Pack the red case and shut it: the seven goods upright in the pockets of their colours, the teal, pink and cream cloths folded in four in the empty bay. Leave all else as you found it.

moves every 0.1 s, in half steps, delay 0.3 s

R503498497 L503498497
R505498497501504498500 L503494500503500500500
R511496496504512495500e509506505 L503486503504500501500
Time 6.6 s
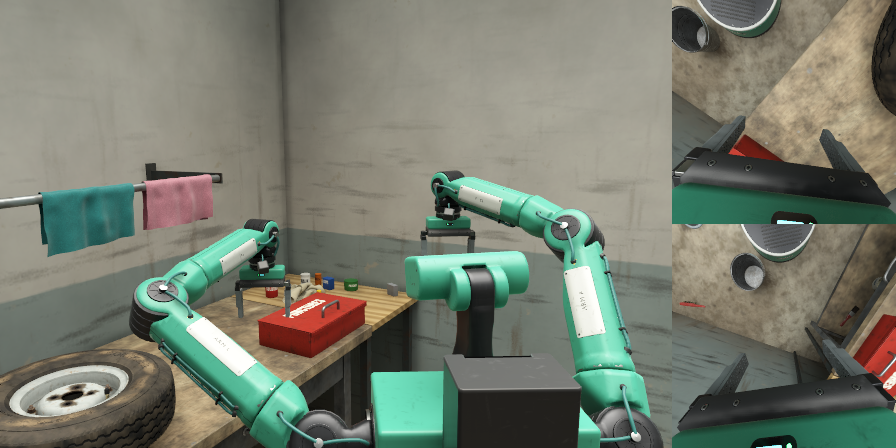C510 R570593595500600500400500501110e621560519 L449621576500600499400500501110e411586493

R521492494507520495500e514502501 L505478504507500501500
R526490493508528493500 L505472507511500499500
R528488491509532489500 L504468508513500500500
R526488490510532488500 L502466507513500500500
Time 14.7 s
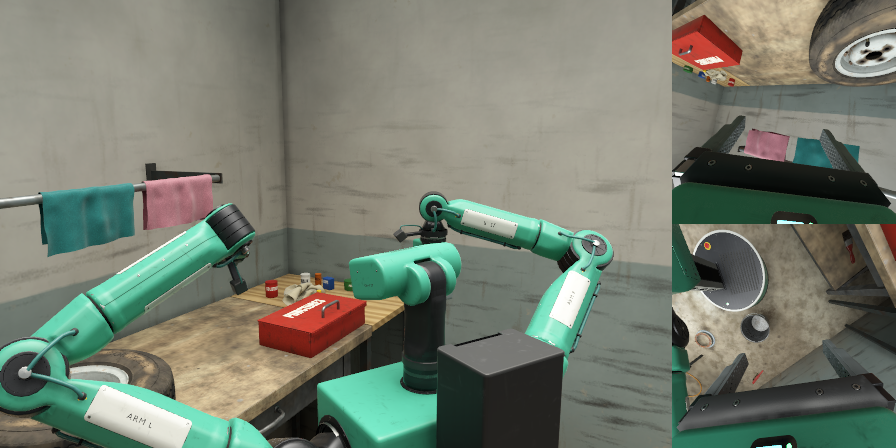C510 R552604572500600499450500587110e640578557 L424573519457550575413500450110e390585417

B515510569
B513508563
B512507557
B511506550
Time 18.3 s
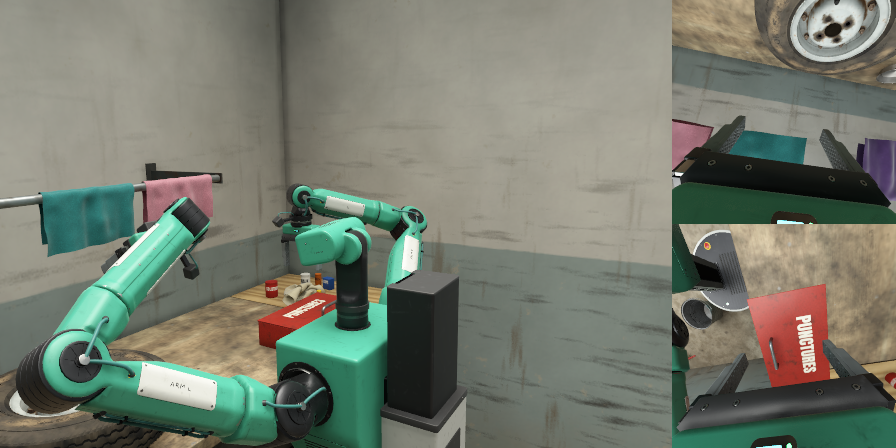C510 R472605642500600499415500553110e556578669 L384573534427550546447500415110e402585428

B507459499
B505470499
B503482500
hold
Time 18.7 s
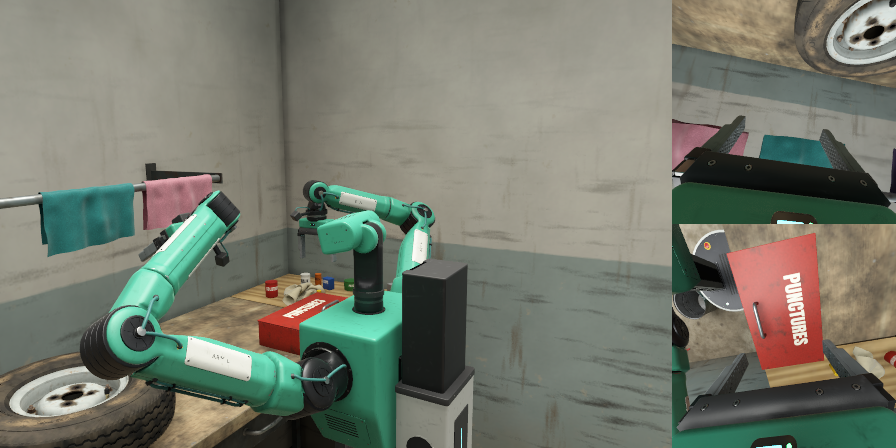C510 R482605666500600499415500553110e566578693 L394573559427550546447500415110e412585452

hold
hold
hold
hold
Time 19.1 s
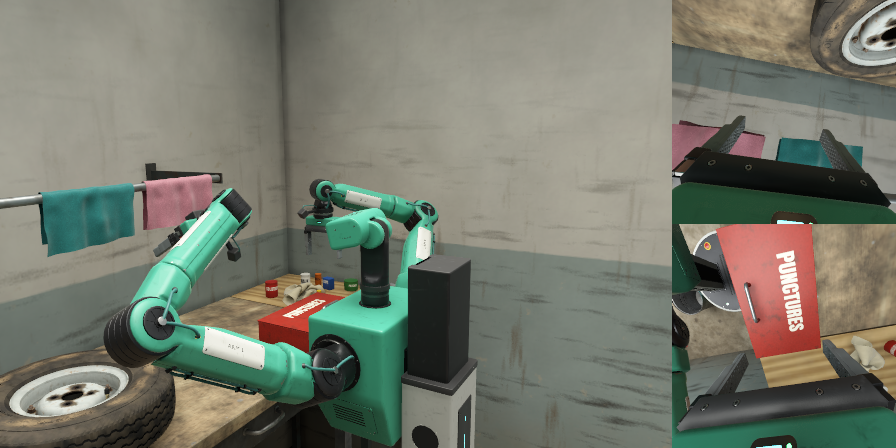C510 R486605674500600499415500553110e570578701 L398573567427550546447500415110e415585460

R507516485500500500488
R510534462500500500466
R514552444e496520515
R516564436500500500478e492522517
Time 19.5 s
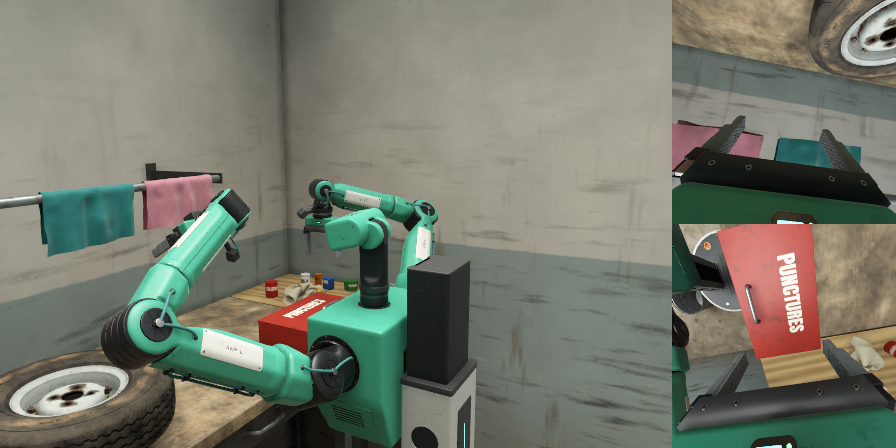C510 R485604673500600499415500553110e570578701 L397573566427550546447500415110e415585460

R518570433e492510509
R518570433500500500489e493500502
R516568446e490502502
R510568462e489506507
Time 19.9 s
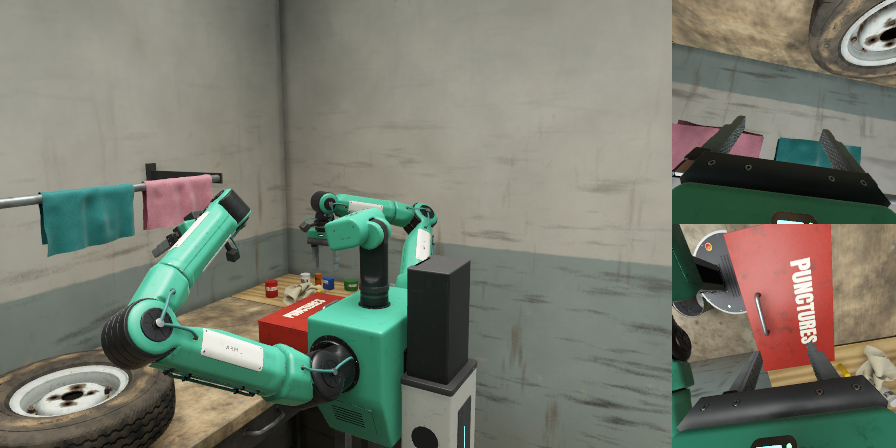C510 R488615663500600500415500553055e569581703 L397573566427550546447500415110e415585460

R505564481e490510510
R503558493e491514511
R503544497e494514511
R501530498e497510507
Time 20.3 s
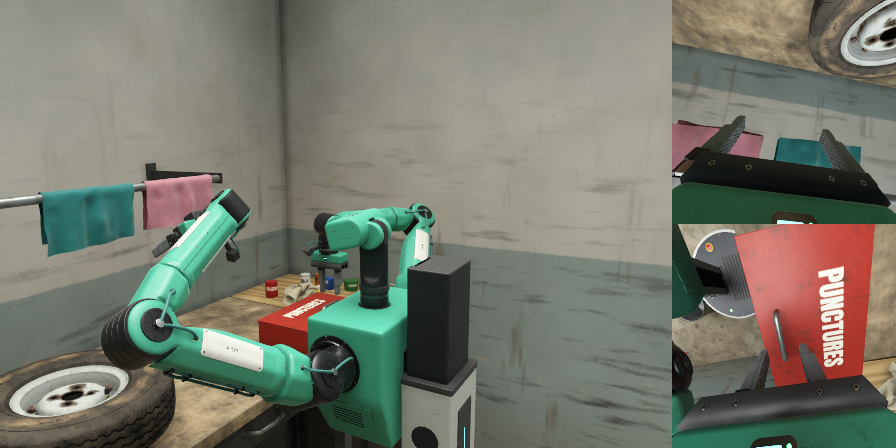C510 R491629652500600500415500553044e567582704 L397573566427550546447500415110e415585460

R503514500
hold
hold
hold
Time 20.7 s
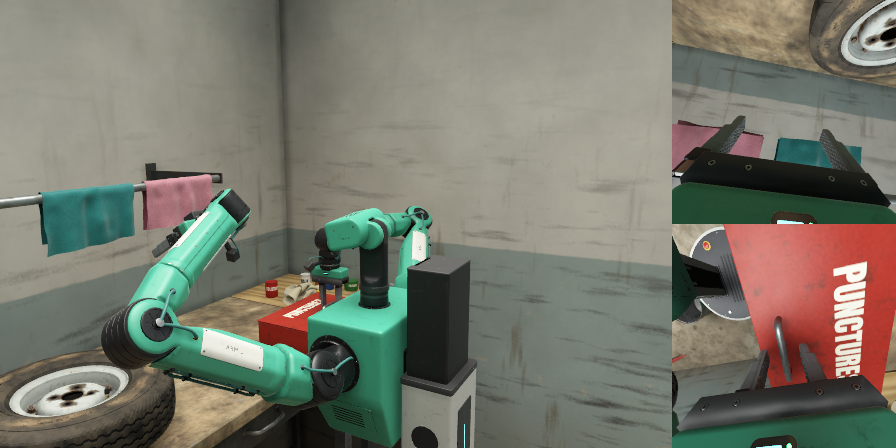C510 R491642650500600500415500553044e566584705 L397573566427550546447500415110e415585460

R501498498500500500495
hold
hold
R501498498500500500495
hold
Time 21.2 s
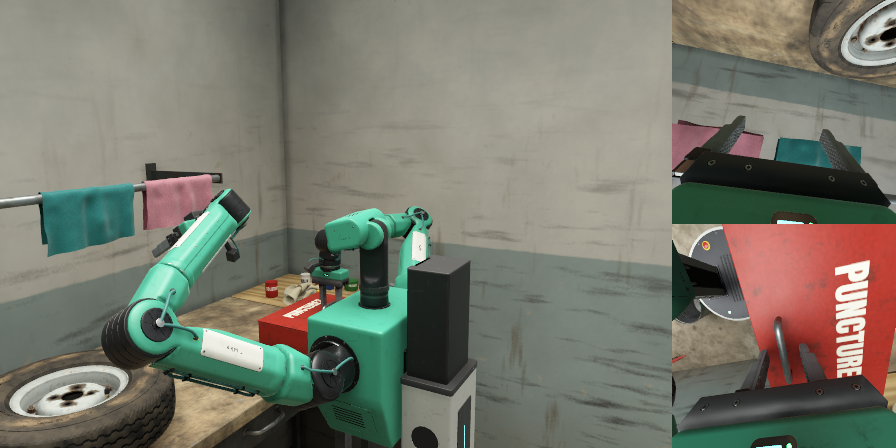C510 R491642650500600500415500553044e566585705 L397573566427550546447500415110e415585460

R503500500500500500495
hold
R501498498502500501495
R501498498
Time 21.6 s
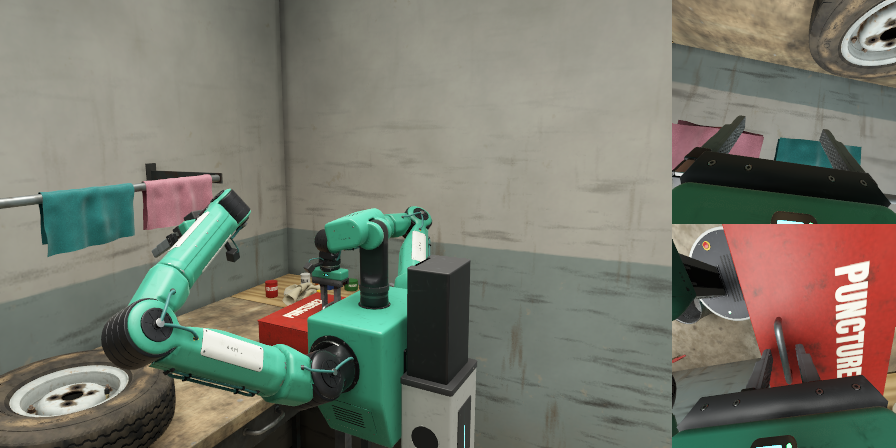C510 R491642650500600500415501553034e566584705 L397573566427550546447500415110e415585460

R501498498500500500495
hold
R502500501500500500495
hold
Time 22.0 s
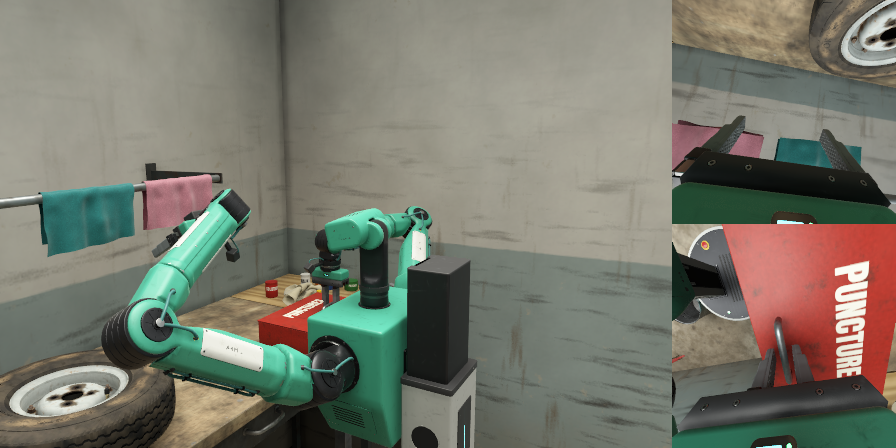C510 R491642650500600500415500553024e566584705 L397573566427550546447500415110e415585460

R501498498499500502495
hold
R501498498500500500497
hold
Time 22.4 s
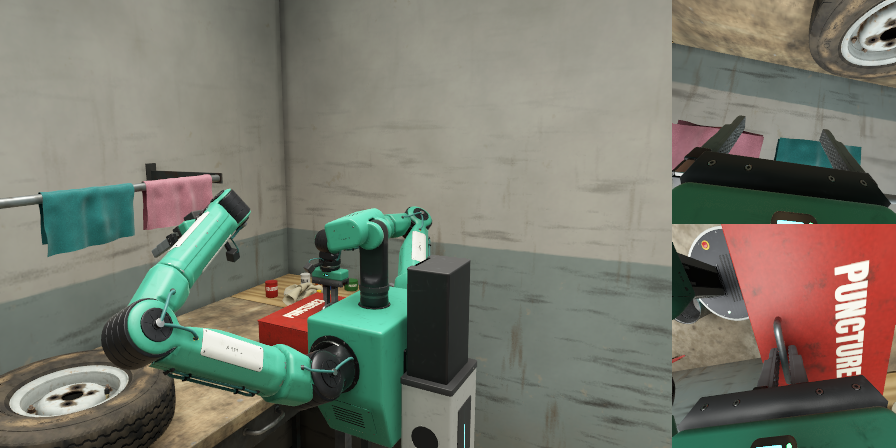C510 R491642650500600500415500553014e566585705 L397573566427550546447500415110e415585460

hold
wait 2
R500488497
R497478497500500497500
R493468499498500496500
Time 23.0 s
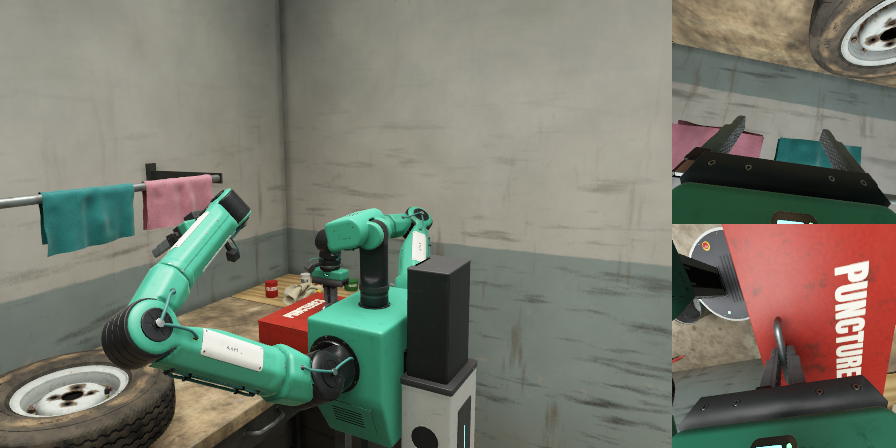C510 R491642650500600500415500553010e566585706 L397573566427550546447500415110e415585460

R490460500498500496500
R487456503498502496500
R485456503498502496500e488480490
R482460506497500495500e486480492
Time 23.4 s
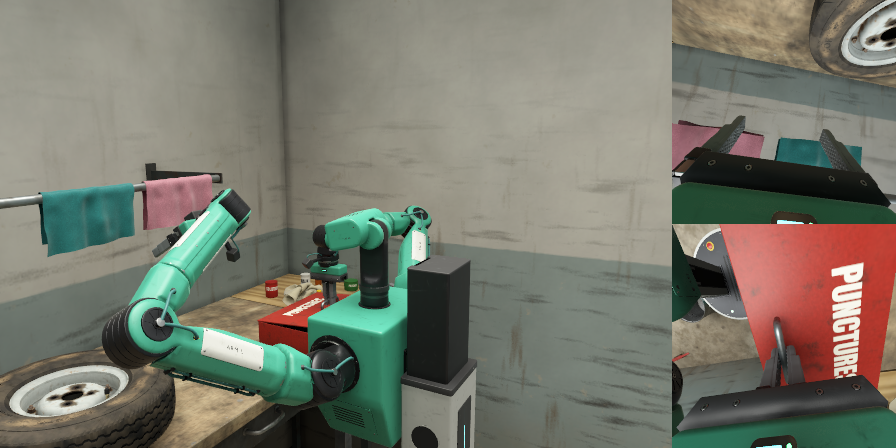C510 R490638651503600498415503553010e565584705 L398573566427550546447500415110e415585460

R482462506e485484493
R482470506498500499500e487488494
R487478503498500499500
R492488501
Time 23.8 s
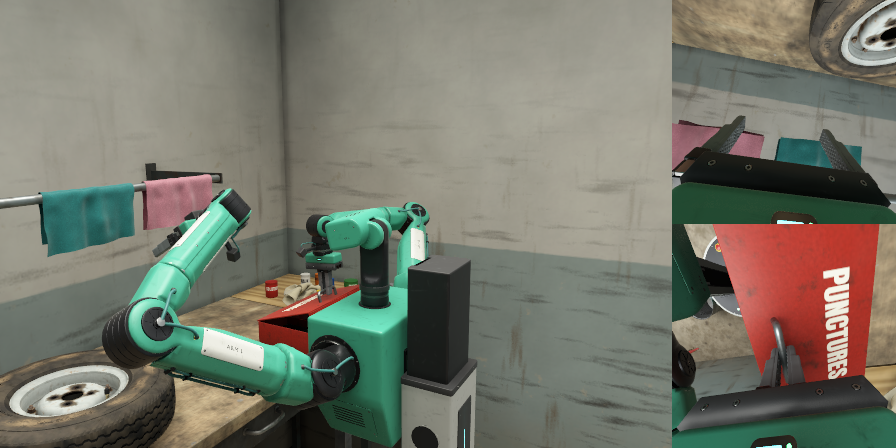C510 R488629653507600496416508553010e563580703 L398573566427550546447500415110e415585460

R494494498
hold
hold
R487488500499502502500
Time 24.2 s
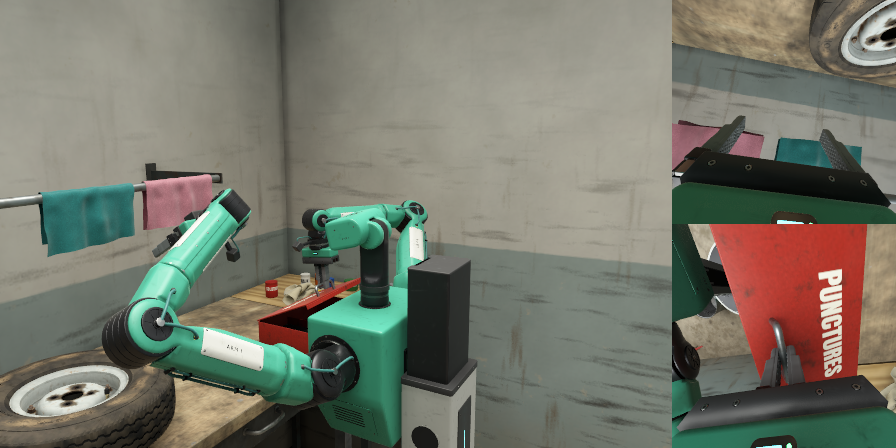C510 R486626654509599495416510553010e561579703 L398573566427550546447500415110e415585460

R478476505496502499500
R467466512495500496500
R458460517497500495500
R452462521497500495500
R451468522495500496500e460484489
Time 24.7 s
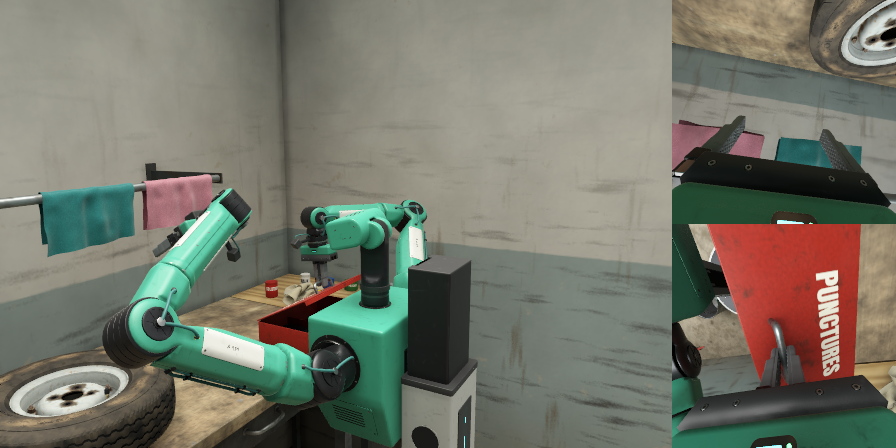C510 R485624654509599494416511553010e560578702 L398573566427550546447500415110e415585460

R449472525494500495500e459484490
R447478527494500495500
R446484529497500495500
R446488529497500495500
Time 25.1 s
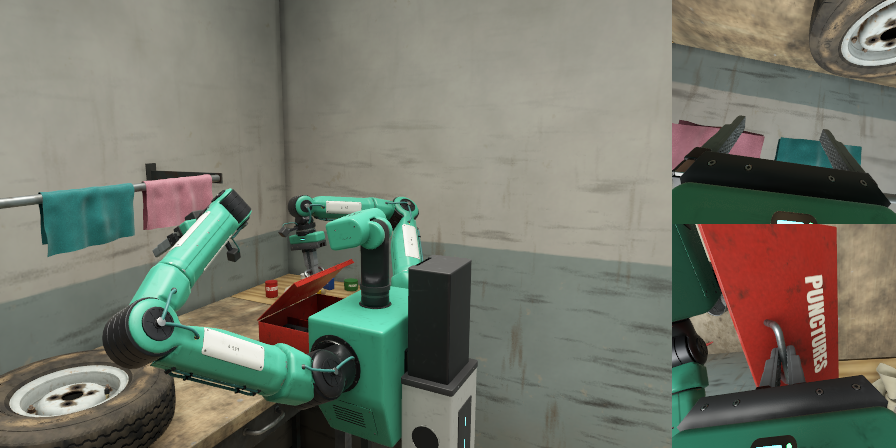C510 R476614659516598490417518553010e552575700 L398573566427550546447500415110e415585460

R446494529495500496500
R446500529495500496500e448500491
R446504529495500493500e445500489
R447510527495500493500
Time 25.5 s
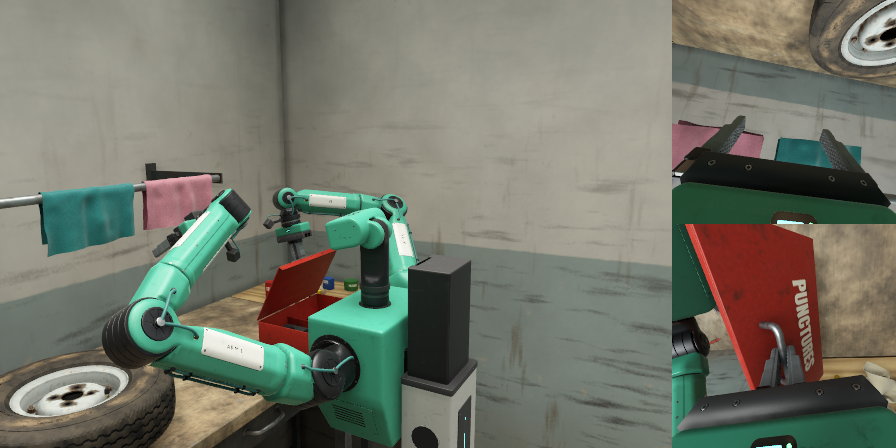C510 R467609665521597487418524552010e542573699 L398573566427550546447500415110e415585460

R453512524495500496500
R458514520495500496500
R467516515497498497500
R476514511498498499500
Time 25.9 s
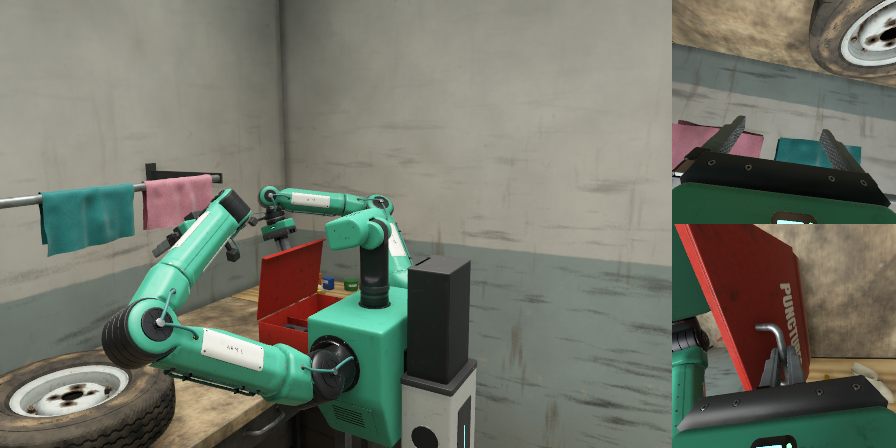C510 R456607672526595483420531551010e530573697 L398573566427550546447500415110e415585460

R482512506498500499500
R487512503498500499500
R493508499
hold
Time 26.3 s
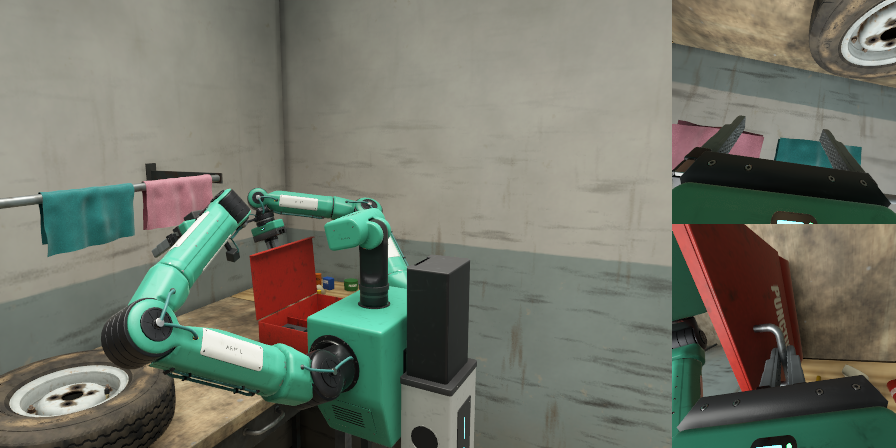C510 R447609677530593481421536550010e522575696 L397573566427550546447500415110e415585460

hold
R498506496500498503504
R497508497502498504518
R496508499503498505500
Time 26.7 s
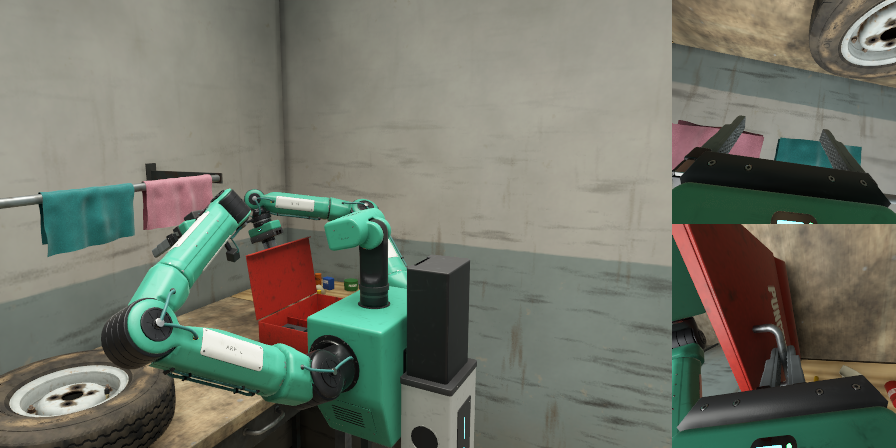C510 R445610679531593480422537550010e520576696 L398573566427550546447500415110e415585460

R496502502503498505500
hold
hold
hold
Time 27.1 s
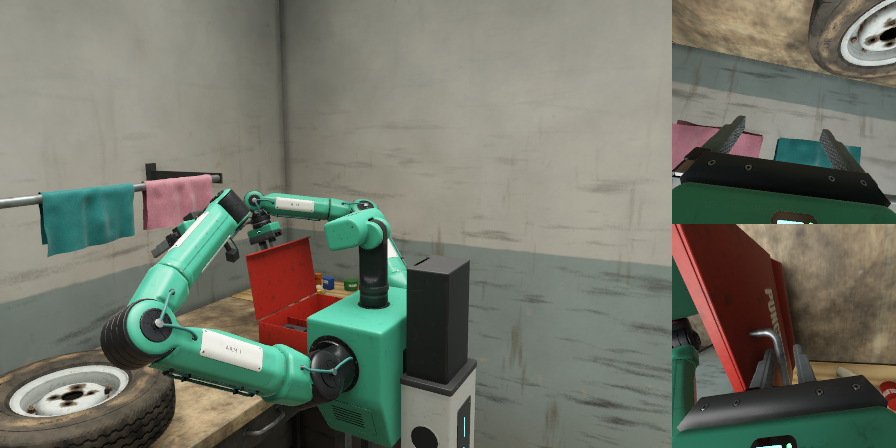C510 R444611678528594482420534550028e520576696 L397573566427550546447500415110e415585460

R497484503502502504500e498490490
R494468508505502507500
R493452512505500509500
R494444521508502512504
R512458546511508514500
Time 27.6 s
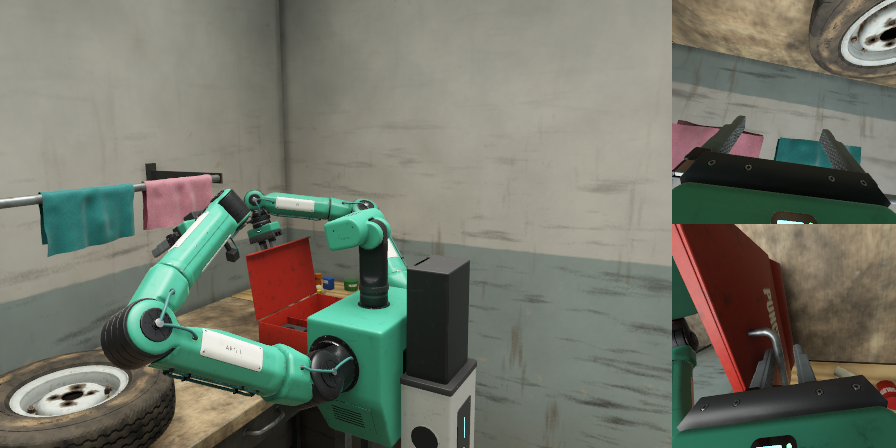C510 R443610679527595483420532550028e520575695 L397573566427550546447500415110e415585460

R534476569515512517505e554496516
R550488581513514518500e571502524
R553494581512514517504e571510527
R550498581513514516500e570516525
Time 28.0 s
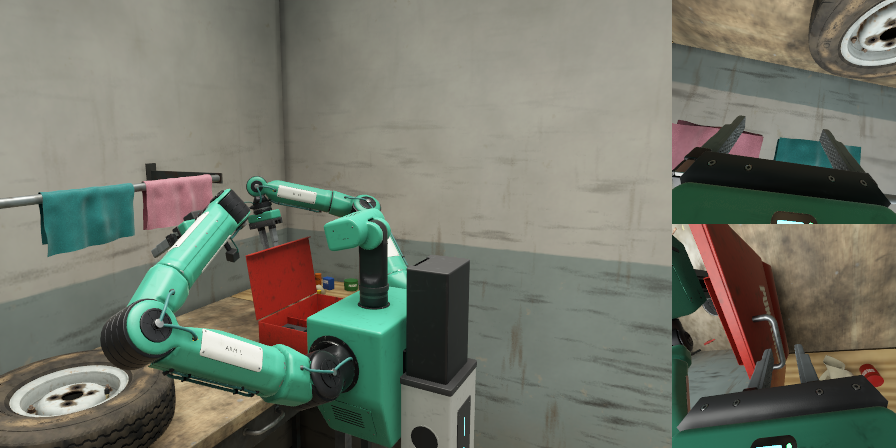C510 R442600685518598488419522554032e523572694 L397573566427550546447500415110e415585460

R553502581513516516503e568520524
R557508576508516509500e559524522
R562514573503514503503e551526520
R563520569500514500500e546528519
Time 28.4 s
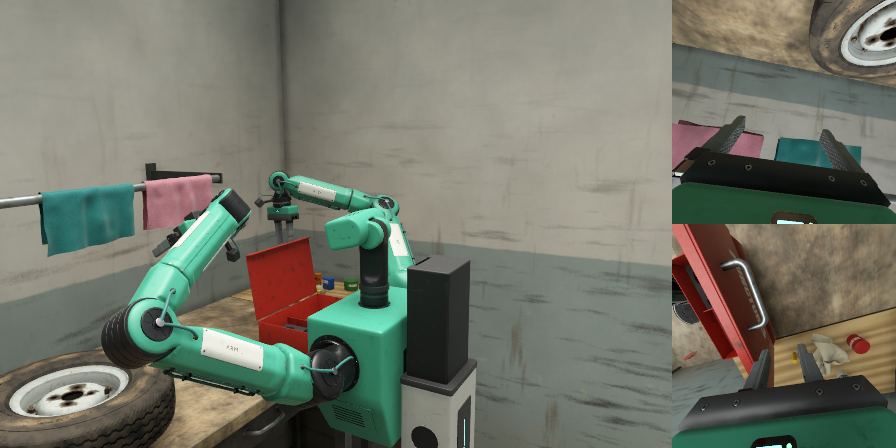C510 R453599703504600497424505564040e539574699 L398573566427550546447500415110e415585460

R563524566500514500504e545530518
R561530565501514498500e543532517
R559542561503514500500e543536517
R544560541500510500500e540540517
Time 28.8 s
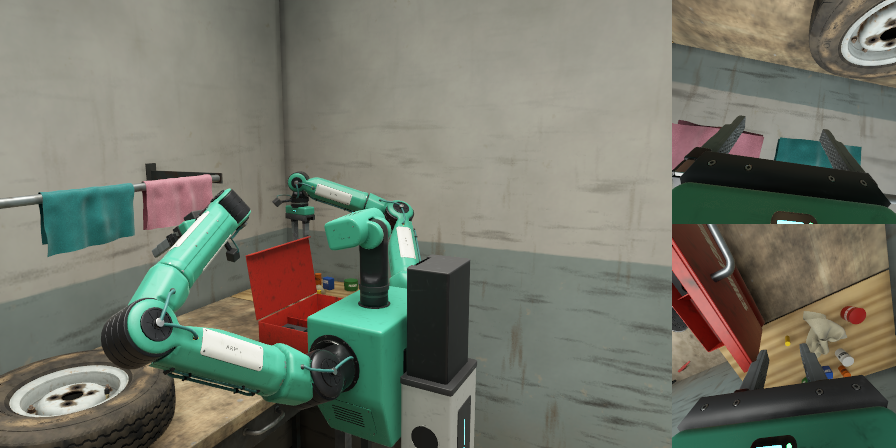C510 R465602719499600500431500573046e552579704 L397573566427550546447500415110e415585460

R529578518500504500500e536544519
R514588501e530542517
R509588492e524540514
R505570491e517532511
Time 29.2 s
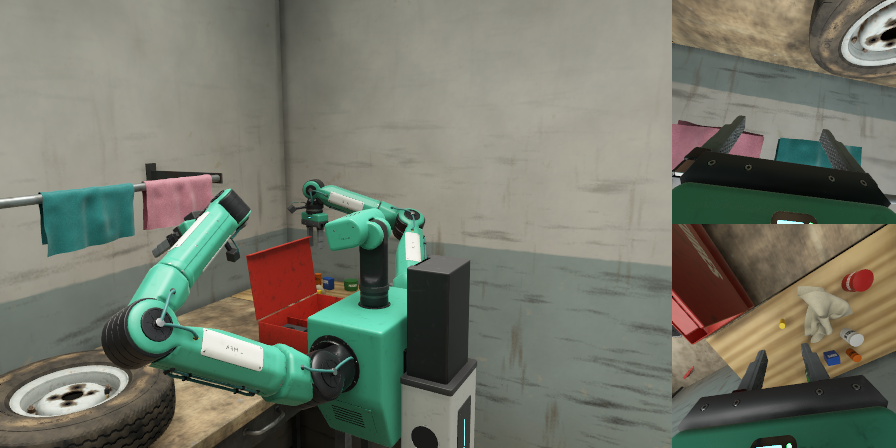C510 R477612732500600500439500579050e562587708 L398573566427550546447500415110e415585460

R503546493e511520506
R502522494
R503506497
hold
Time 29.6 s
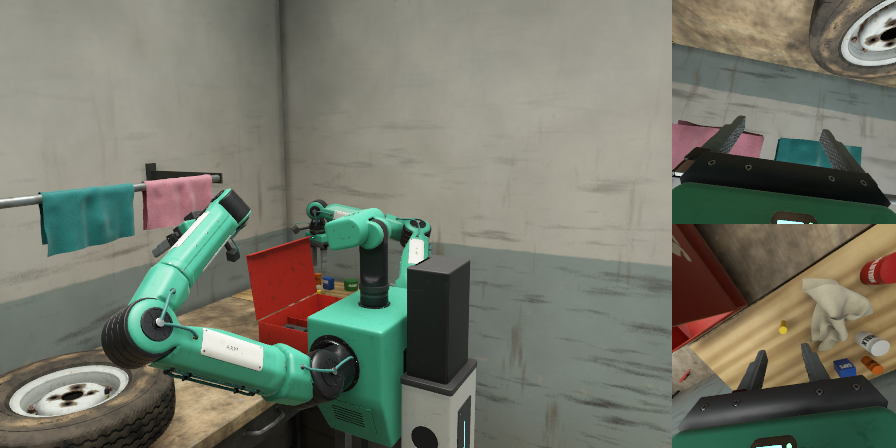C510 R479630732500600500439500579050e568596711 L398573566427550546447500415110e415585460

hold
hold
hold
R500496497
hold
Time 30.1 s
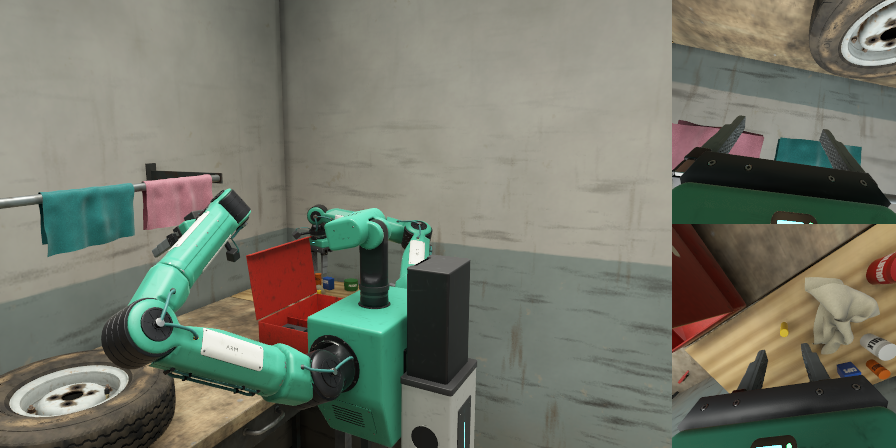C510 R479633732500600500439500579050e569597711 L398573566427550546447500415110e415585460

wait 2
R500520497500500500496
R500542497
R500564497500500500495
R501574496e504540514
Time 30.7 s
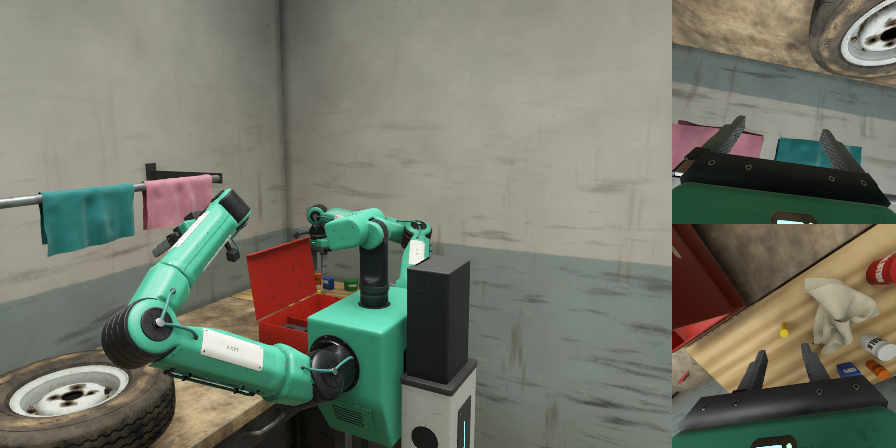C510 R479633732500600500439500579050e568597711 L398573566427550546447500415110e415585460

R501568496500500500495e506540512
R501556498e502524507
R500538497502500501495
R500524497
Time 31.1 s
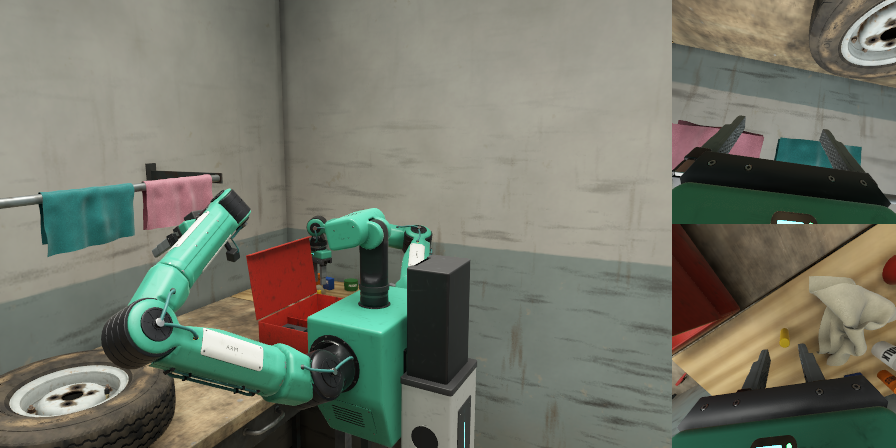C510 R479646731500600500439500579042e570603713 L398573566427550546447500415110e415585460

R501510498
hold
R501498498
hold
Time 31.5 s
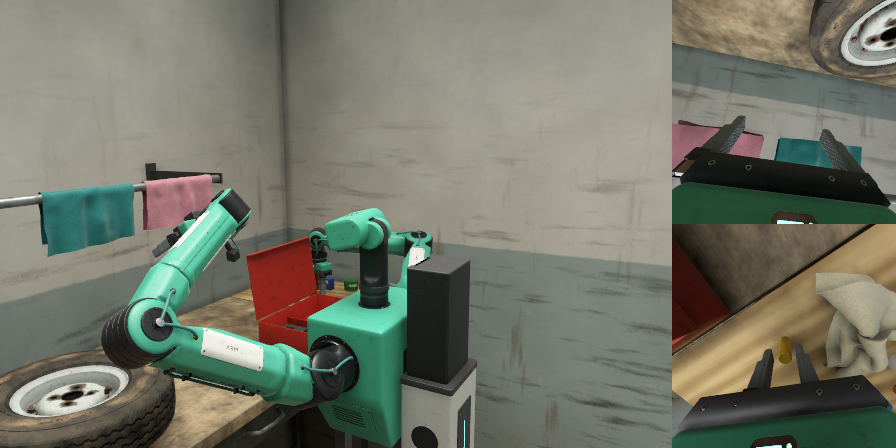C510 R479656731500600501439499579032e570607714 L398573566427550546447500415110e415585460

R503498497500500500497
hold
R501498498500500500497
hold
R501498498500498500497
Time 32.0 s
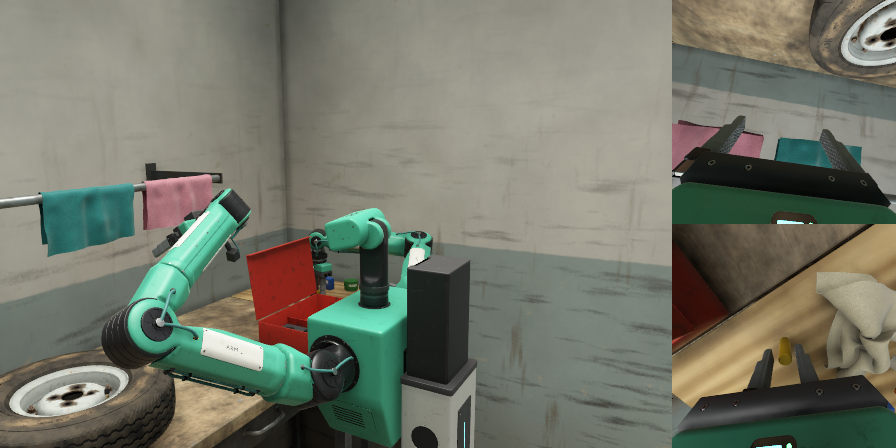C510 R479656731500600500439500579029e571608714 L398573566427550546447500415110e415585460

hold
R501498498500500500497
hold
R501498498500500500497
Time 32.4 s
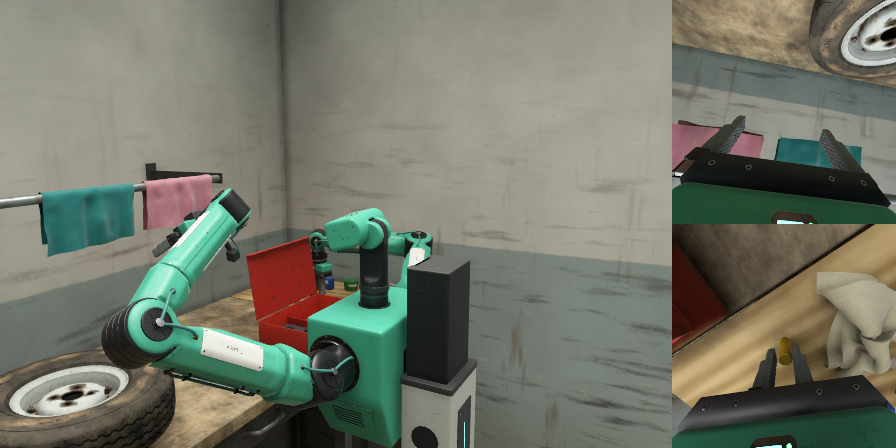C510 R479656731500600500439500579023e570608714 L398573566427550546447500415110e415585460

hold
R501498498500500500497
hold
hold
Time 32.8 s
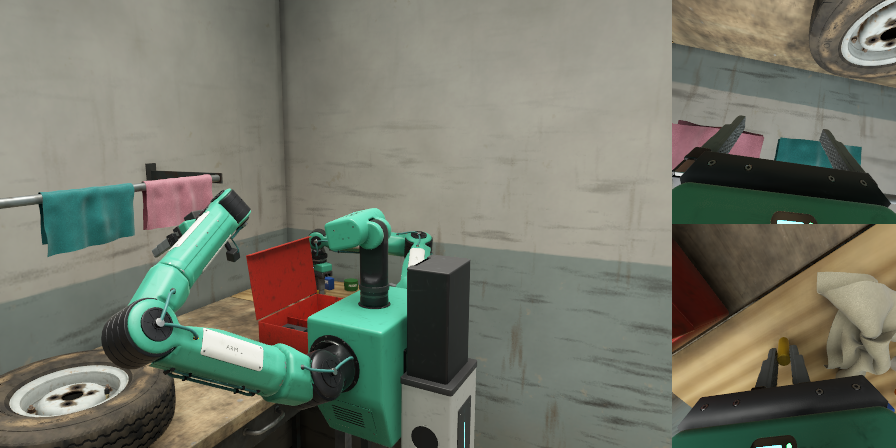C510 R479656731500600500439500579017e570608715 L398573566427550546447500415110e415585460

hold
R505482504
R508464512
R518448522499494502500
R529438531499486502500
R540438533500476500500
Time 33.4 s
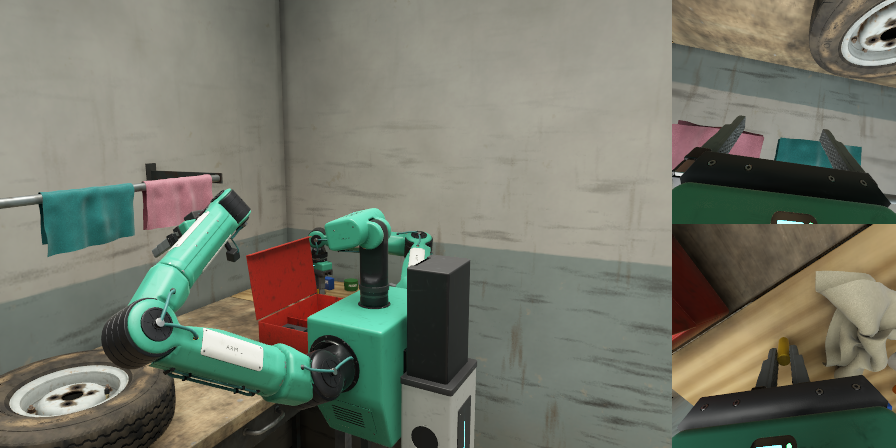C510 R479654732500600500438500579017e570607714 L397573566427550546447500415110e415585460

R551444526500468500500
R550456505500466500500
R547468486501464498500e532508492
R543474476501464498500e532510492
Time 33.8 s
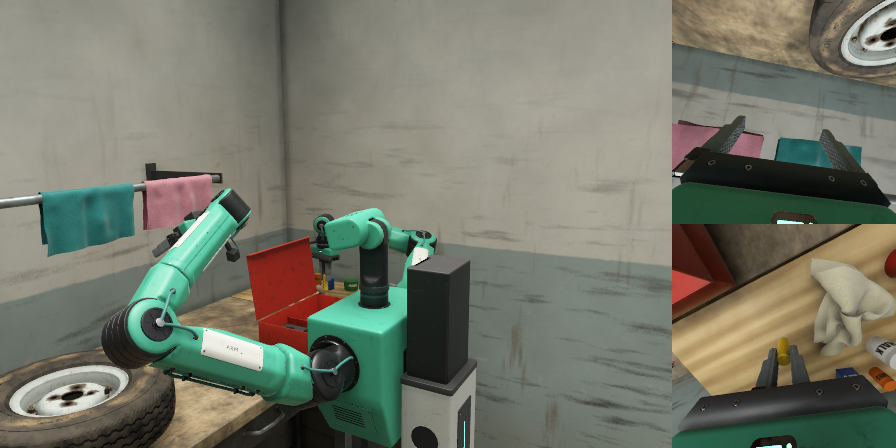C510 R485643738500600499431500572017e573607714 L398573566427550546447500415110e415585460

R544476471500464500500e533518494
R541478469500464500500e531518494
R538480466500464500500
R531482458500464500500
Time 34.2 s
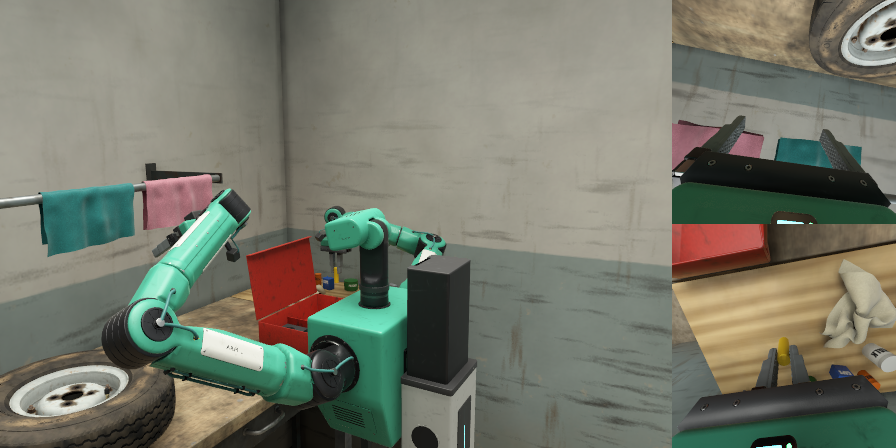C510 R495636737500600500414500551017e581609712 L398573566427550546447500415110e415585460

R523484449498464499500
R509488438498464499500
R498492429500464500500
R492492424500464500500
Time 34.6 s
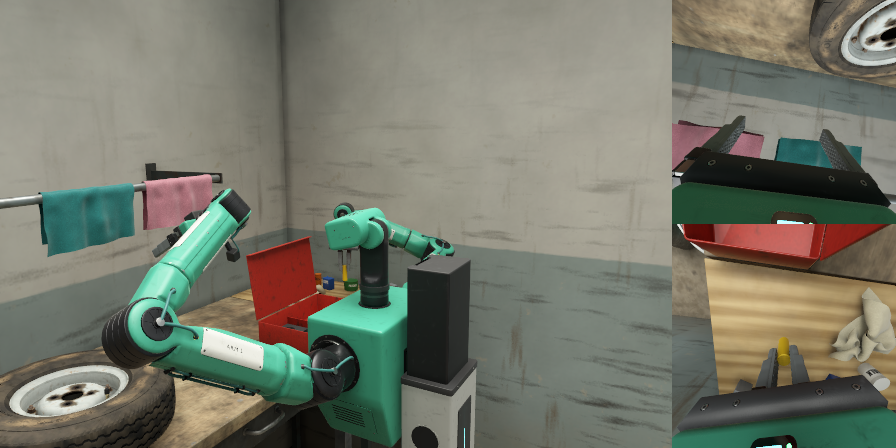C510 R503632730499600500403499525017e587614711 L398573566427550546447500415110e415585460

R489494422498464499500
R487496420498464499500e491478498
R486496419500462500500
R483494422499464502500
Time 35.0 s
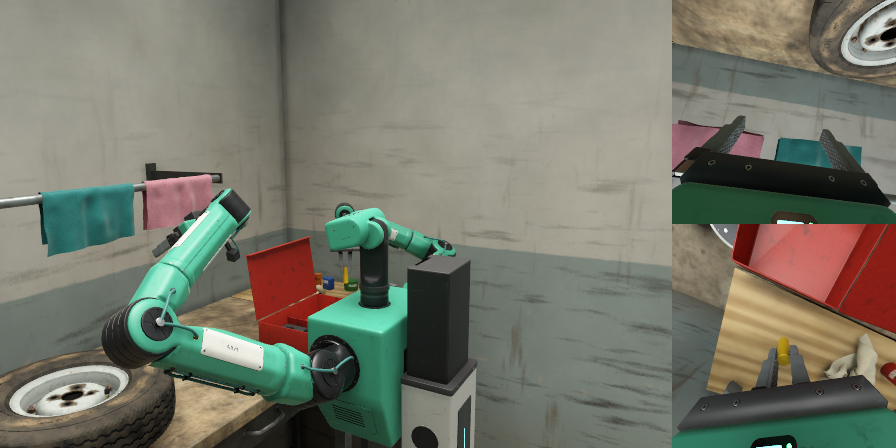C510 R504630713500600500400500494017e588615711 L398573566427550546447500415110e415585460

R478496423497466500500
R466500418498468499500
R452500413500468500500e452442499
R444500411499470502500e441434496
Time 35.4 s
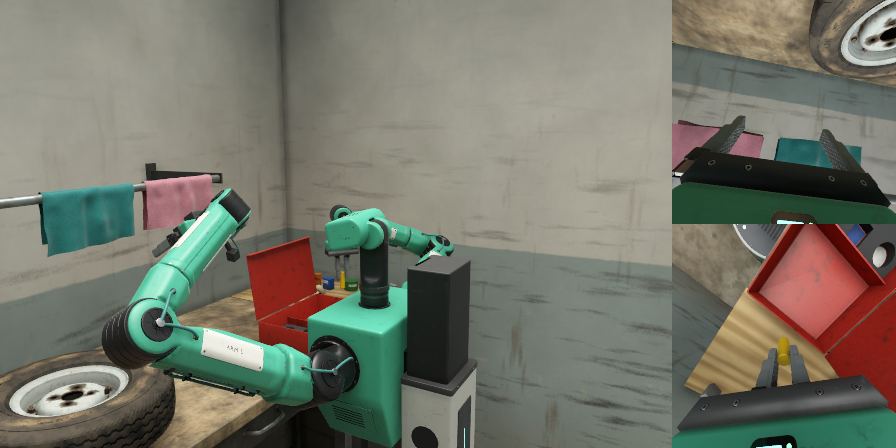C510 R501630698500600500405500470017e586610710 L398573566427550546447500415110e415585460

R441500411499472502500e433436494
R441502414499472502500e424440492
R441502414499470502500e419444489
R441502414499470502500e412448485
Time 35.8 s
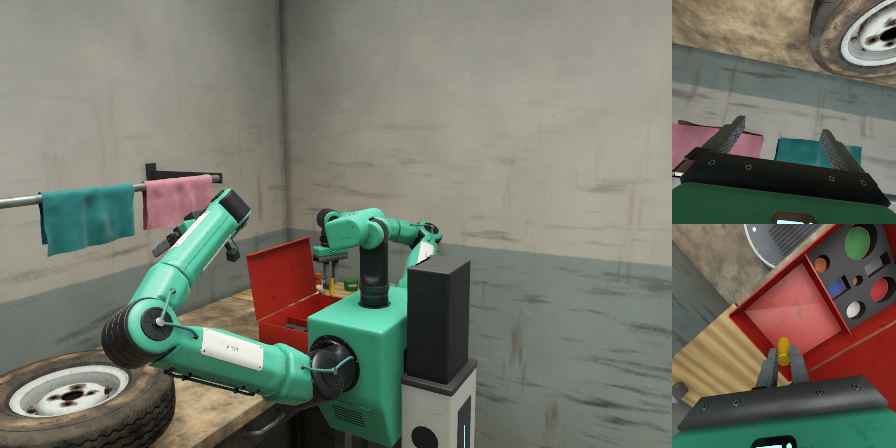C510 R490630677500600500416500446017e576599710 L397573566427550546447500415110e415585460

R441502414499472502500e408450480
R441502414499472502500e405452475
R441502417499472502500e406460470
R453502434499478502500e422474476
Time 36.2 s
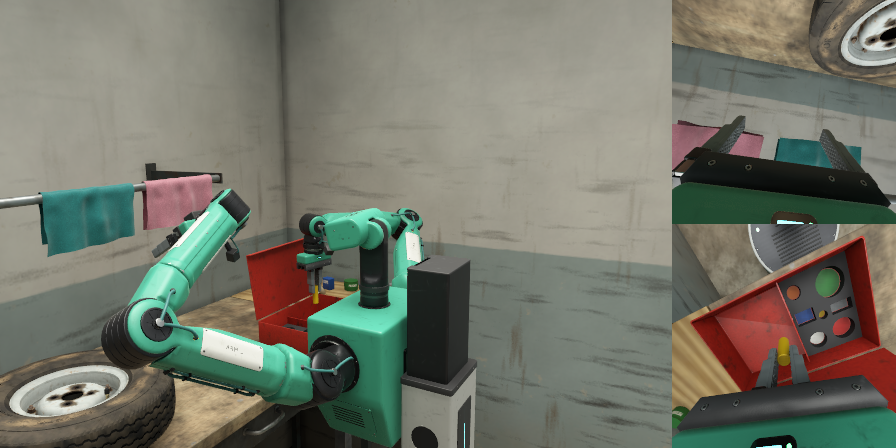C510 R477631659500600500430500428017e558586708 L397573566427550546447500415110e415585460

R470500455499486502500e448482481
R485498477499492502500
hold
hold
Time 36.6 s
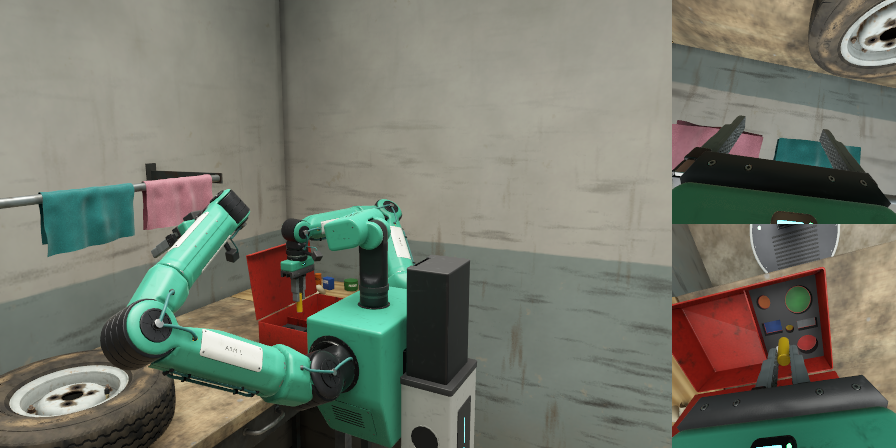C510 R466632642501600500445500417017e539577702 L397573566427550546447500415110e415585460

L503498500
hold
hold
R503500500
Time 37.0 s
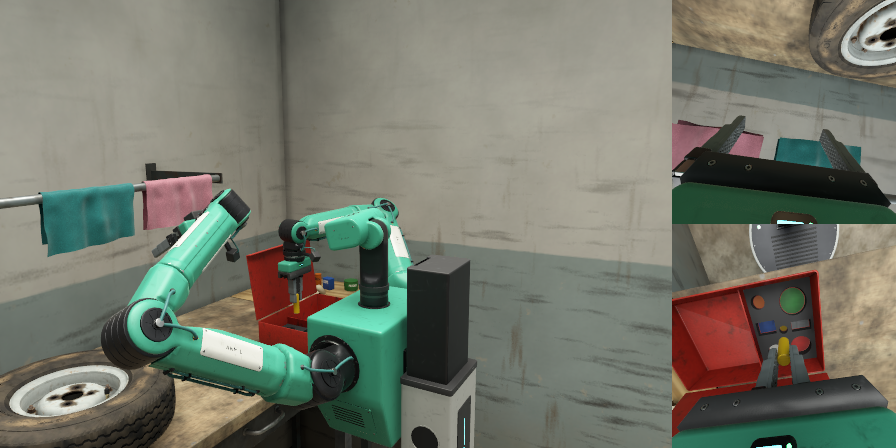C510 R464632641500600500447500415017e536576700 L397573566427550546447500415110e415585460

hold
hold
R502498501
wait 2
R503512500
R503526500
R502538501
R503546503
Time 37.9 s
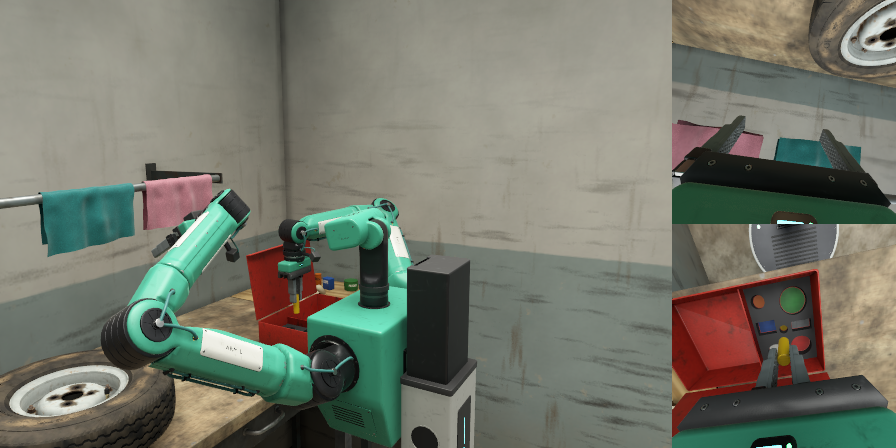C510 R464632641500600500447500415017e536576701 L397573566427550546447500415110e415585460

R503550503e489514507
R502548501
R502538501
R502526501
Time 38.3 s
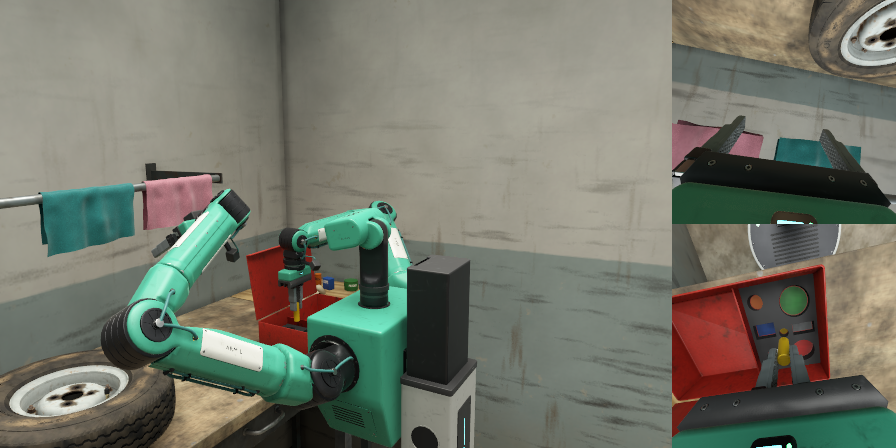C510 R464639641500600500447500415017e534579702 L397573566427550546447500415110e415585460

R502512501
hold
hold
hold
